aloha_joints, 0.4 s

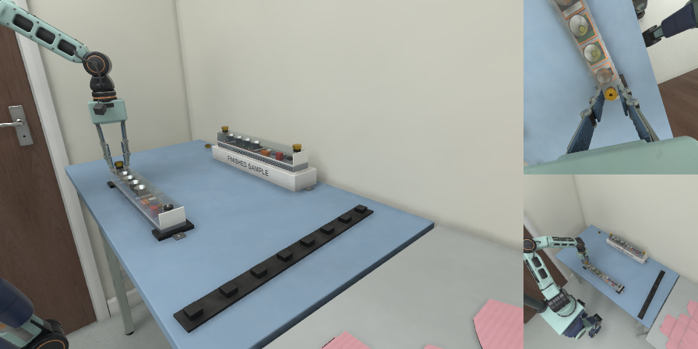R joints -77 51 -65 117 59 55 79, 414 195 81, 0 -1 -100, -99 17 0, 33. Torso joints 410. Base. Camera 201 -825 355, 56 75 -34, 79 -61 -4
[-1.336, 0.891, -1.128, 2.033, 1.033, 0.952, 1.381, 0.24, 0.410, 0.000, 0.000, 0.000]

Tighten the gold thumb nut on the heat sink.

[-1.244, 0.769, -0.979, 2.033, 0.886, 0.835, 0.568, 0.24, 0.409, 0.000, 0.000, 0.000]
